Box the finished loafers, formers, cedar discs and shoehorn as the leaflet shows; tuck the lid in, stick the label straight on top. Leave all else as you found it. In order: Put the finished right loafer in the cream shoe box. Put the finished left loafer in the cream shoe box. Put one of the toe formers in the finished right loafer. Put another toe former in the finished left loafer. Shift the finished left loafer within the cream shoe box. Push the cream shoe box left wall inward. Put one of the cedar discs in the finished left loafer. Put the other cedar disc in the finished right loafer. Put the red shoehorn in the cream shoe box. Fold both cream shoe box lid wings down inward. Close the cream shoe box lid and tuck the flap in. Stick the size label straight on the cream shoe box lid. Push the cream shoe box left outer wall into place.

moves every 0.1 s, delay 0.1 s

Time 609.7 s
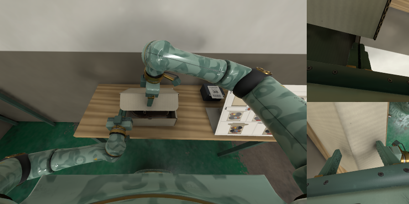C553 R493595329485598511500512401079e571554307 L459615328500507600400502500002e391595255 E500553

R501518522
R501512513e496511497
R500504500
R500500496
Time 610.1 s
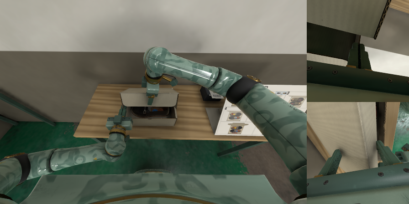C553 R494601335486598511500511401080e569560306 L459615328500508600400502500002e391595255 E500553

L500500500500500499500
hold
hold
L500499500500500499512
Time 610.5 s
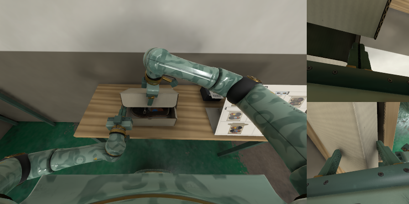C553 R494601334486598512500513401080e569560306 L459615328500508600400502500002e391595255 E500553

hold
L500500500
hold
L500500499
L500499489
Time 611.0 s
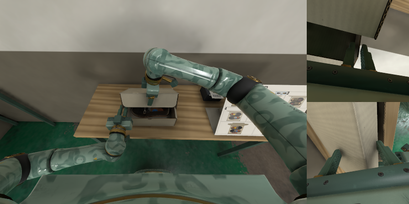C553 R494601334486598512500513401080e569560306 L459615328500508600400503500014e391595255 E500553

L498499477
L488498474501500501500
R500501500500501500497 L475498477501501501528
R500504497503501500508 L465497487499502507500e469472491
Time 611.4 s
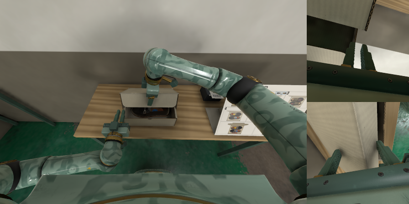C553 R494601334486598513500513401081e569560306 L455615319500508600400502500014e388595250 E500553

R500509494506501500505 L462494499497502514500e468464498
R500512493508501500500 L469491511495504523500e474464505
R500514493508501500504 L480488518493506531500e480467510
R500516493508500499500 L486487520493508534500e484469512
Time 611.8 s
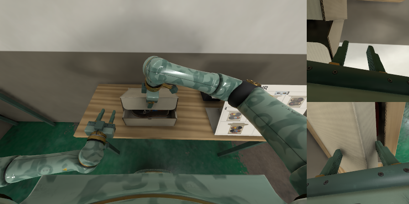C553 R494605332486596523499523403072e571563305 L441612320503514599403475506042e374580249 E500553

R500516494508500499506 L488486520493510534500e486468510
R500515495507500500500 L488486520493511534500e487468507
R500514495505500500500 L487487520494512534500e490470505
R500514495 L487487520495514534500
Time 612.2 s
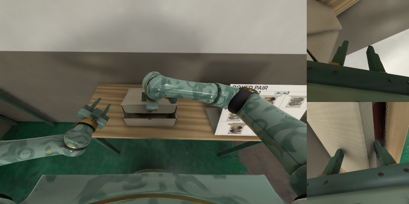C553 R493611329487593535499535406069e572569302 L435606329508528596431432525042e368566253 E500553

R500513495500500500510 L487486521495515533500
R500511495497500500500 L488487519495514530500
R500510494495500500530 L489488517496514527500
R501509492490500500500 L491491513498512522500
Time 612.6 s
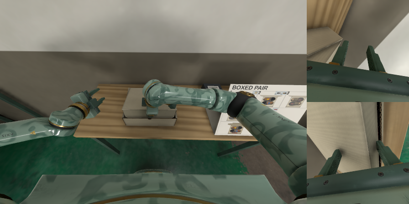C553 R493616327487593534499535406094e572572300 L430600338513540591478412542042e364554253 E500553

R500509486483500500500 L494493509499509515500
R500513487486500500500 L497496505499505508500
R500516493 L499498501500502503500
R500516496
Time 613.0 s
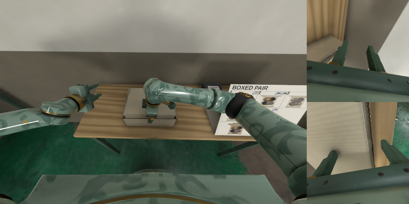C553 R493622323487597518499518402100e572573300 L427598342515545588500411545042e363550253 E500553

R500513497
R500510498499500500500
R500508499
hold
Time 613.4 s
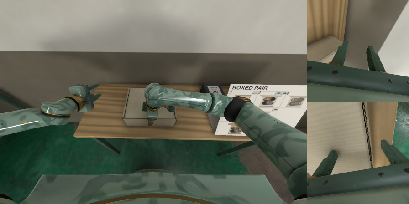C553 R493627322487598517499517402100e571576298 L427598342515544588500411545042e363550253 E500553

hold
R500491500
R500477501499500501460
R496464509500500502460 L500499500
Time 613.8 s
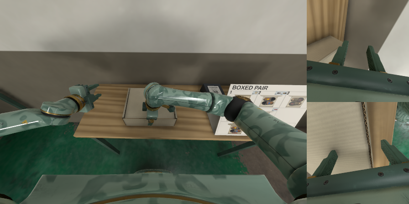C553 R493624322486598517499517401100e571576298 L427598342515544588500411545042e363550253 E500553

R492458517500500503460
R489455523500500504460e491478511
R488455526500500505460
R488455527500500505480
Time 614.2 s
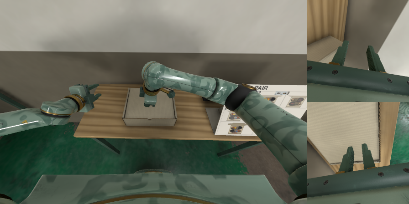C553 R490606330481597517498517401007e570566303 L427598342515544588500411545042e363550253 E500553

R487456526500500505500
R487456526500500505500
R488457525500500505500
R491465521501500504500
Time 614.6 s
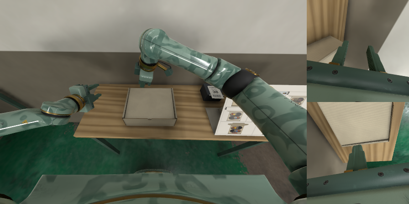C553 R484586342474595516497516401000e564555307 L427598342515544588500411545042e363550253 E500553

R493475515501500503500
R496485508
hold
hold
